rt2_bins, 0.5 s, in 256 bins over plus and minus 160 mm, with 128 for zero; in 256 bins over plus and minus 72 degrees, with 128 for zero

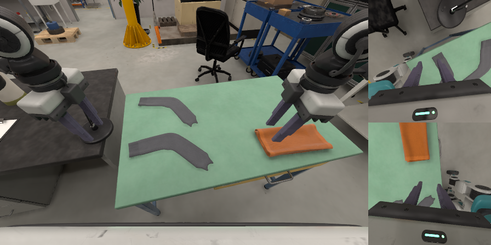R 385 -279 365, 0 0 -100, -100 9 0, 50. L 386 280 368, 0 0 -100, 100 -9 0, 50. Base. Head 0 52. Camera 146 0 703, 62 0 -78, 0 -100 0

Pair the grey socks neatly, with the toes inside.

0 128 128 128 128 128 128 156 128 128 128 128 128 128 156 145 129 146 128 128
